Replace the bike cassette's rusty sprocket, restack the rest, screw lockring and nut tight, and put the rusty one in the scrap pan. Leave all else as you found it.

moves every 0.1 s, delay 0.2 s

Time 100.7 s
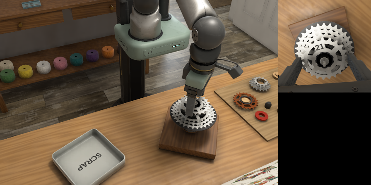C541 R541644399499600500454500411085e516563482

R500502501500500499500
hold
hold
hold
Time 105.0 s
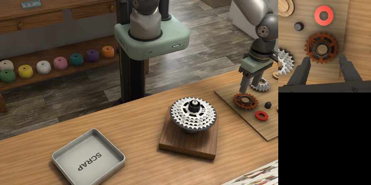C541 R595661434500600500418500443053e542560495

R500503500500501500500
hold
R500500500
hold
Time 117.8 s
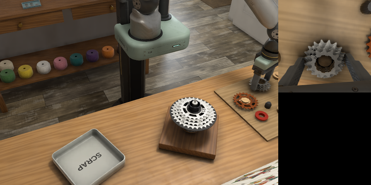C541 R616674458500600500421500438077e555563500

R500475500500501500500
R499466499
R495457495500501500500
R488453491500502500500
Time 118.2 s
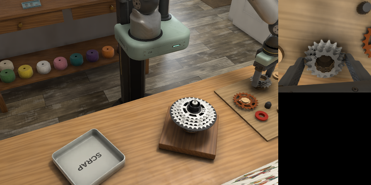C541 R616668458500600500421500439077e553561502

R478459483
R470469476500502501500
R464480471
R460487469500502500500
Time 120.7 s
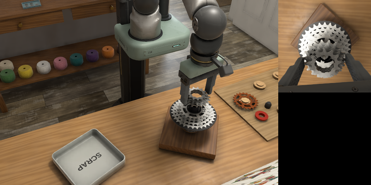C541 R541637399500600500413500450077e520561485

R500506500
R500512501
R500514500
R500512500
R500509500
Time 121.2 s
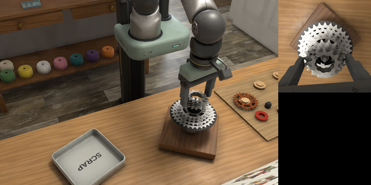C541 R541640399500600500413500450077e520561484

R500506501
R500503500
R500502500
hold
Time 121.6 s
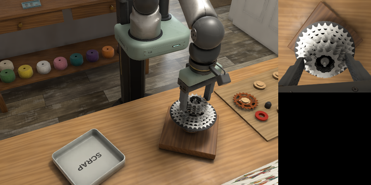C541 R541644399500600500413500450077e520562484

hold
hold
hold
hold
hold
R499502500
hold
R499502501
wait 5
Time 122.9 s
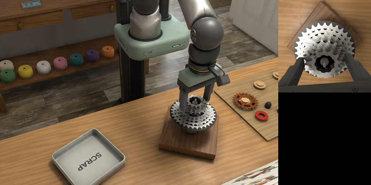C541 R541644399500600500413500450077e520562484

R500500500
R500502500
R500504500
R500506500
R500507500
R500507500
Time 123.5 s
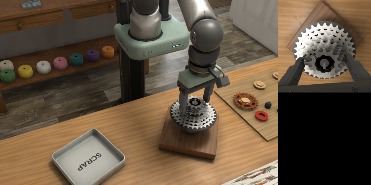C541 R541646399500600500413500450077e520562483

hold
hold
hold
hold
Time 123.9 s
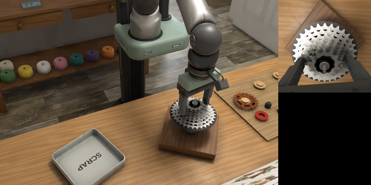C541 R541648399500600500413500450077e520563483

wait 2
R499500499
R499498499
R499497499
R499495500
R499495500
R501497500
R502498500
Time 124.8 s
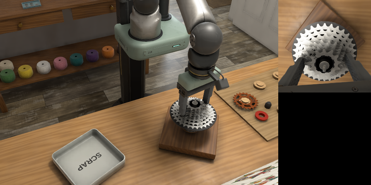C541 R541647399500600500413500450077e520563483

R502499501
hold
R501501500
R501503500
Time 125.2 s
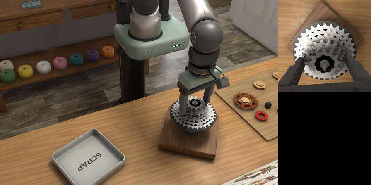C541 R541646399500600500413500450077e520562483

R501505500
R501504500
R501502500
R500501500
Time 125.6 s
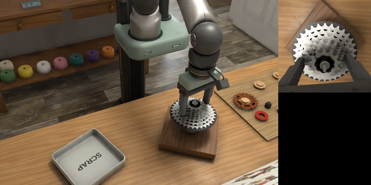C541 R541648399500600500413500450077e520563483

hold
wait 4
R500501500500500500510
R500501500500500500506
hold
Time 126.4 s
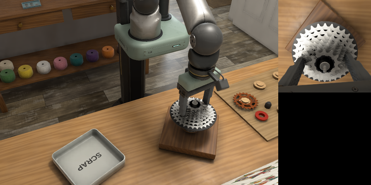C541 R541648399500600500413500450077e520563483

hold
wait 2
R500491500500498500500
R500481500500497500500
R500469500500496500500
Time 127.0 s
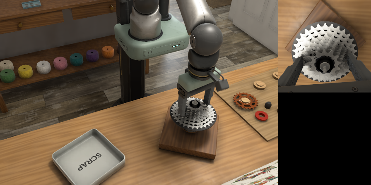C541 R541648399500600500413500450083e520563483

R502464500500495500500
R510470503500494500500
R520483506500494500471
R533500509500494500500
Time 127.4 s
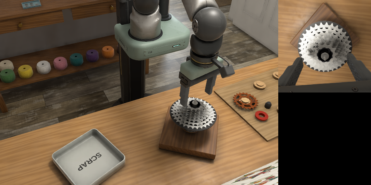C541 R542636399500600500417500445083e519560485

R542512511500494500500
R547518513500494500500
R548520513500494500500
R548519514500494500500
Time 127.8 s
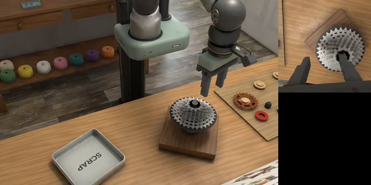C541 R555634403500600500422500437054e524560486

R549519514500494500500
R548519514500494500500
R548520513500494500500
R546523512500494500500
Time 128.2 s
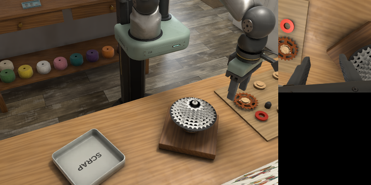C541 R576643409500600500429500430054e534564486

R543526512500494500500
R536532510500494500500
R527535507500494499500
R515530504500494499500
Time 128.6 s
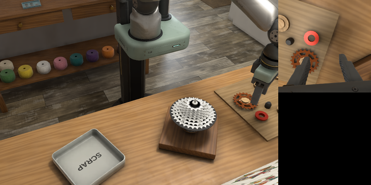C541 R597653414499600500435500424054e545571484

R506521502500494500500
R502510501500496500500
R500503500
R499500500
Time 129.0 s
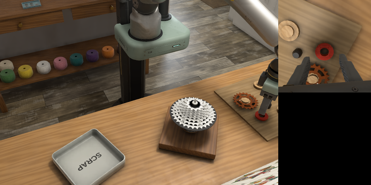C541 R604665417500600500442500419054e550577482

hold
hold
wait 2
R500506500
R500512500
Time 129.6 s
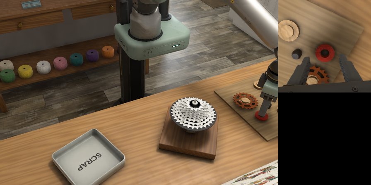C541 R605667417500600500444500417054e550577482

R500516499
R500515499
R500512500
R500508500
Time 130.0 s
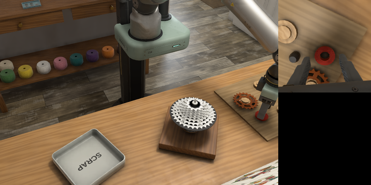C541 R605671417500600500444500417054e550579481

R500505500
hold
hold
hold
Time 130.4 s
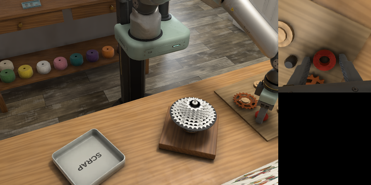C541 R605675416500600500444500417054e551581480

R500500500500500500460
R500500500500500500460
R500500500500500500460
hold
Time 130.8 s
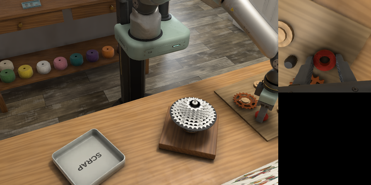C541 R605675417500600500444500417041e551581480

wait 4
R500491500500495500500
R500481500500489500500
R498469499500480500500
R495459498500472500500
R486454496500468500500
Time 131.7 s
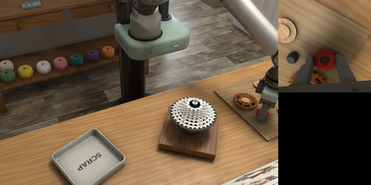C541 R605671417500600500451500413041e550579480

R476456494500467500500e473482501
R465465491500468500500
R456473488500468500500
R453480487500467500500
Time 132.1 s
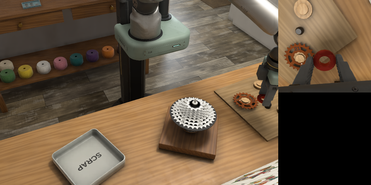C541 R599652415500600500495500400041e541572482

R450483486500467500500
R450485486500468501500
R450485486500468501500
R450485486500467500500
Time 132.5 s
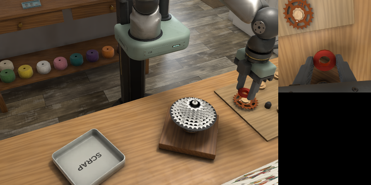C541 R578642409500600500543499410041e526565482

R450485486501467500500
R453488486500468500500
R457493488500468500500
R468500492500467500500
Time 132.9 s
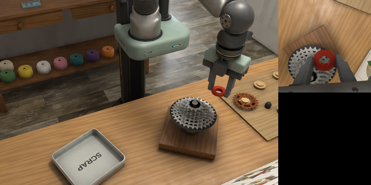C541 R558636404500600500577500437041e513563481

R483507495500469501500
R493507497500481501500
hold
R500500500
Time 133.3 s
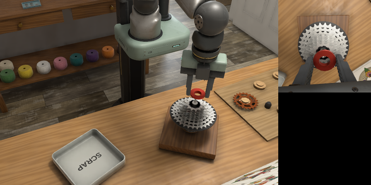C541 R542635399500600500599500486041e504564480

hold
hold
hold
hold
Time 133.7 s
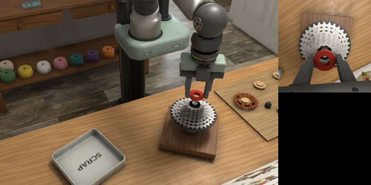C541 R541636399500600500600500492041e504565480

R500505500
R500511500
R500514499
R500514500
R500511500
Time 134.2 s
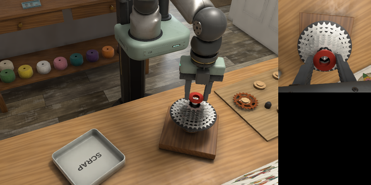C541 R541639399500600500600500492041e504565480

R500507500
R500503500
R500501500
hold
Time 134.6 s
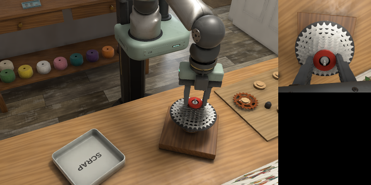C541 R541643399500600500600500492041e503566479

hold
R500501500500524500500
R500501500500548500500
R500501500500556500500
R500501500500557500500
R500501500500557500500
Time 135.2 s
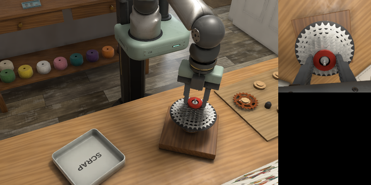C541 R541643399500600500590500457041e506565479

R500501500500557500500
R500501500500557500500
R500501500500557500500
R500501499500557500500
